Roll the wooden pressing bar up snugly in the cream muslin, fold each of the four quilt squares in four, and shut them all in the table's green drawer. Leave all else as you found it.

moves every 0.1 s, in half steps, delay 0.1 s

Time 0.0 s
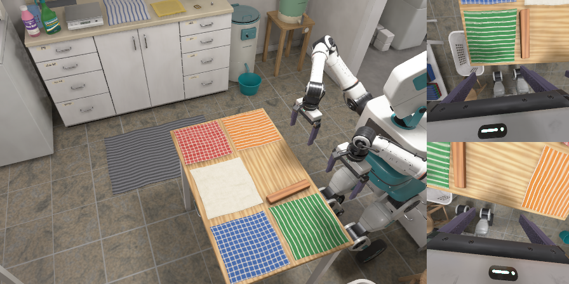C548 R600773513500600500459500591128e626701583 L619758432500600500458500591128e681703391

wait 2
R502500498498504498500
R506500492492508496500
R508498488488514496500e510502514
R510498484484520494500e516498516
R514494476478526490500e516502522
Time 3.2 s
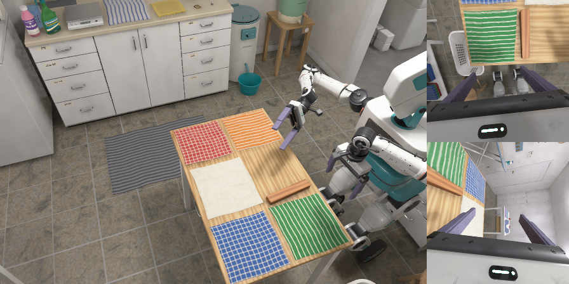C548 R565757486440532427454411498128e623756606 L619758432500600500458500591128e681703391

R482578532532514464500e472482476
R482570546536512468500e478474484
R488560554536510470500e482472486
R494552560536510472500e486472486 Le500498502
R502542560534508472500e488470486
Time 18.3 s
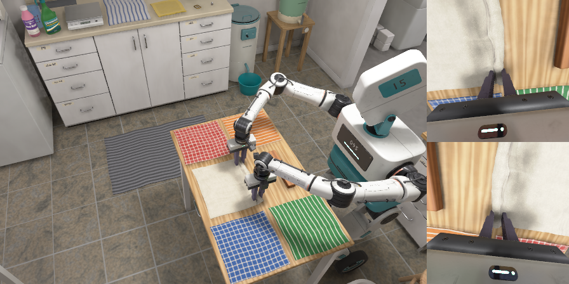C548 R529812500500600500405500468021e572736561 L545812451500600500595500532021e608740410

R500504502500500500492 L500502500500500500493
hold
hold
hold
R502504500500500498495 L500502500500500500494
hold
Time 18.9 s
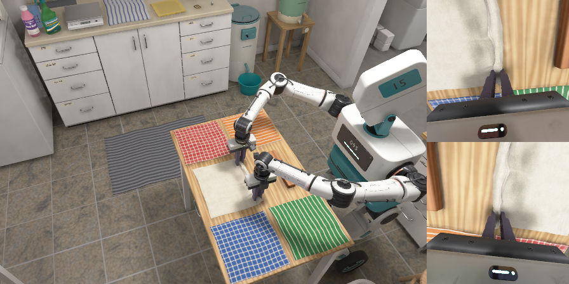C548 R529812500500600500405500468007e573736561 L545812451500600500595500532008e608740410

hold
hold
R500504502500500500495
hold
hold
hold
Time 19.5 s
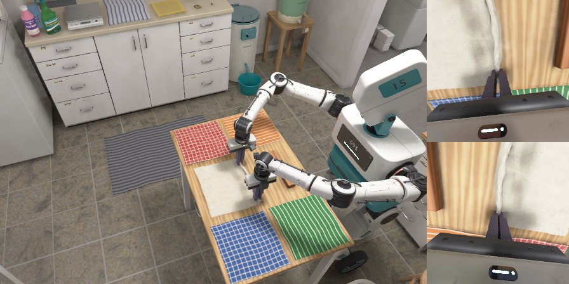C548 R529812500500600499405499468003e573736561 L545812451500600500595500532009e608740410

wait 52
R510488504 L510486504
R520474508 L520472508e506474488
R528462508 L526462510e508468486
R530462510e514476518 L530462510e510470482
R532466512 L534466510
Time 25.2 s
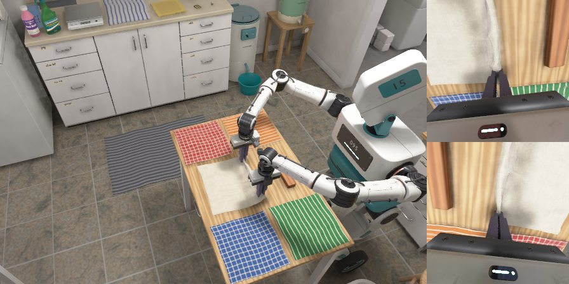C548 R534806502499600500405499468003e575732566 L551806453500600500595501532008e610734406

R534470512 L536470510
R538474512 L538472512
R540474514 L540476514
R540478516 L542478514
R540482516 L542482514
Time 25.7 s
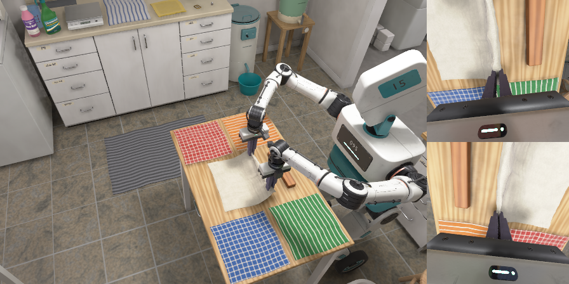C548 R544798506499600499405499468003e580730573 L561798456499600500595501532008e613728401

R542488514 L542488512e510480488
R544494514 L542494514e510482488
R544498516 L544498514e508488488
R544500516 L544502516e506492490
R546502514 L546502516e506492492
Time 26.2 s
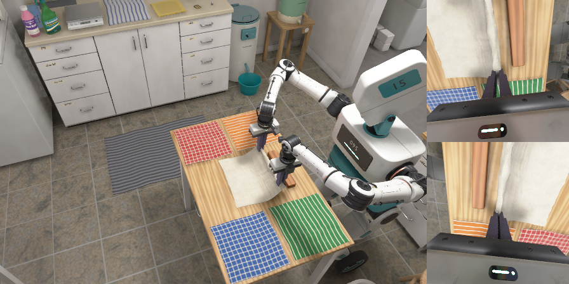C548 R556796510499600500405499468003e584730580 L573797460499600500595501532008e615724398

R546504514 L546502516e506492492
R544504516 L544504514e506492494
R542504514 L542506514
R542514514 L542514514
R540524514 L540524514
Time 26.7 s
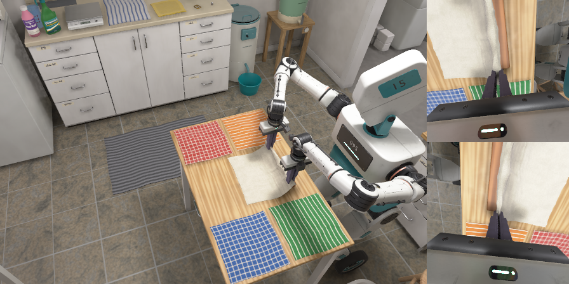C548 R568798514499600500405499468003e589732587 L585798464499600500595501532008e616722396

R536530512 L536530512
R530528510 L530528510
R518518506e506500506 L516518506
R506506502500500498500
hold
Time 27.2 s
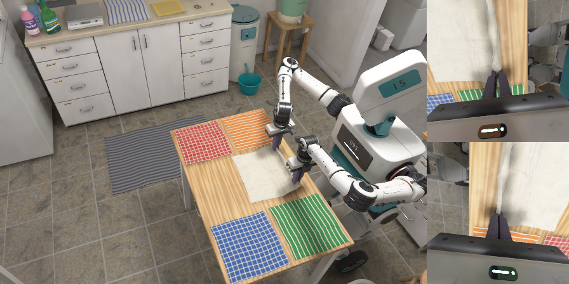C548 R574804516500600500405500468003e591733590 L591804466500600500595500532008e616724396

L500500500
R500500500 L502500500
R504502502 L506502502
R508506504 L508506502
R510508504 L510508504
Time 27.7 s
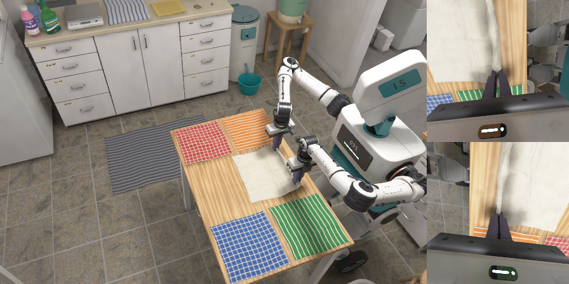C548 R575804517500600500405500468003e591734590 L592804466500600500595500533008e616724396

R510506502 L510506504
R508504502 L506504502
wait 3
R500500500500500500532 L500500500500500500527
hold
hold
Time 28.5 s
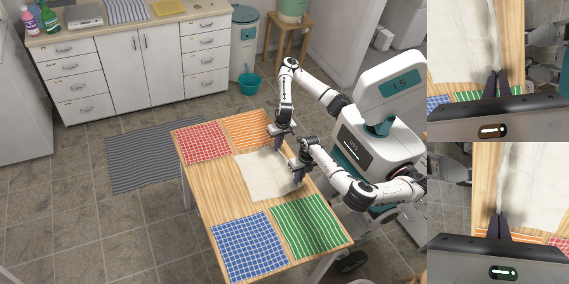C548 R577805517500600500405500468003e592734591 L593805467500600500595500532008e615724396

hold
hold
hold
hold
hold
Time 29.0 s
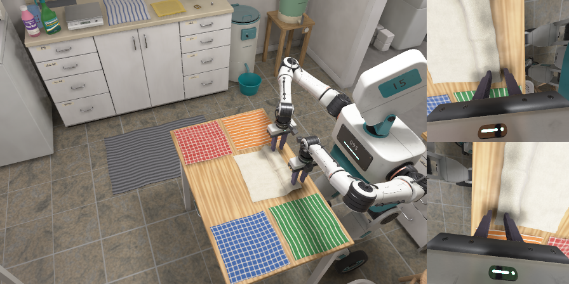C548 R577805517500600500405500468035e592734591 L593805467500600500595500532035e615724396

hold
hold
hold
R498486500500500500505 L500486500500500500505
R498472500500500500513 L500472500500500500513
R500466498 L500466500
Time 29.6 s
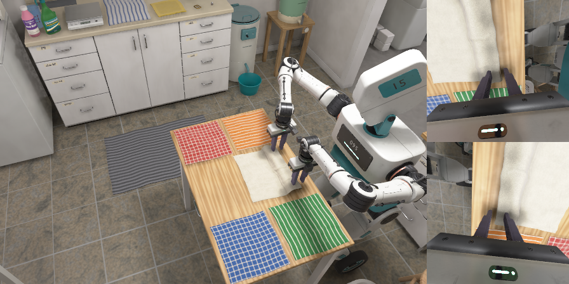C548 R576803517500600500405500468035e592734591 L593803467500600500595500532035e616723396

R500468498500500500529 L498466502500500500528e508480502
R496470490 L490468504e506482508
R492470482502500500516 L482472510500500500512e500488514
R488474476 L478476512
R490480480 L480480510
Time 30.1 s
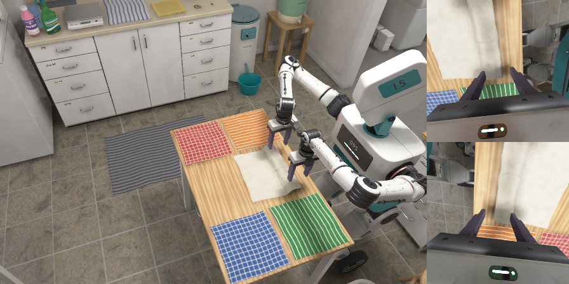C548 R575795514500600500405500468075e589729587 L591795468500600500595500533076e617719399

R494490488 L488488506
hold
L500500500
hold
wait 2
R498514492500500500505 L492516506500500500505
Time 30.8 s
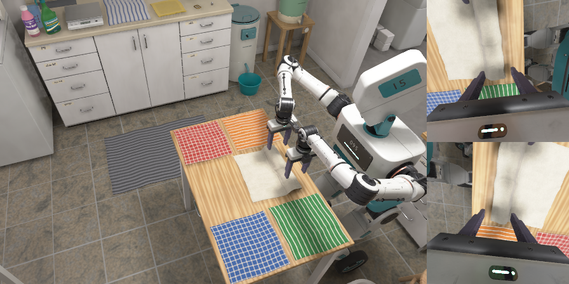C548 R574793512500600500405500468075e589728585 L589793469500600500595500532076e616719400

R494528482500500500510 L484530512500500500510
R492538478 L482538514
R496540478 L484538514
R500540486e490504488 L490540510
R500538494 L494538506
